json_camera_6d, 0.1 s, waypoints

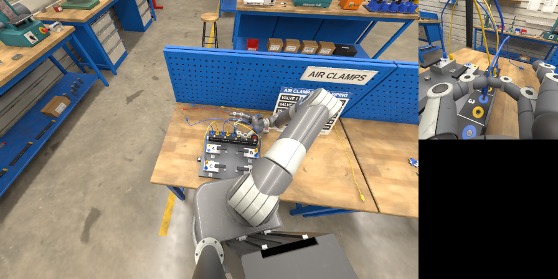R 162 -65 918, -98 19 4, -16 -89 43, 0, tips 0 -13 159, 30 94 176, 0 6 162, -30 94 177. Base. Camera 890, 0 -52 -85
{"arm": {"position": [0.162, -0.065, 0.918], "rotation": [-0.123, -0.419, -0.900, -0.156, -0.887, 0.435], "gripper": 0.000, "thumb": [0.000, -0.013, 0.159], "index": [0.030, 0.094, 0.176], "middle": [0.000, 0.006, 0.162], "ring": [-0.030, 0.094, 0.177]}, "base": [0.000, 0.000, 0.000]}

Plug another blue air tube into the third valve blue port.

{"arm": {"position": [0.161, -0.061, 0.927], "rotation": [-0.117, -0.424, -0.898, -0.154, -0.886, 0.438], "gripper": 0.000, "thumb": [0.000, 0.001, 0.150], "index": [0.030, 0.095, 0.176], "middle": [0.000, -0.016, 0.147], "ring": [-0.030, 0.095, 0.177]}, "base": [0.000, 0.000, -0.001]}
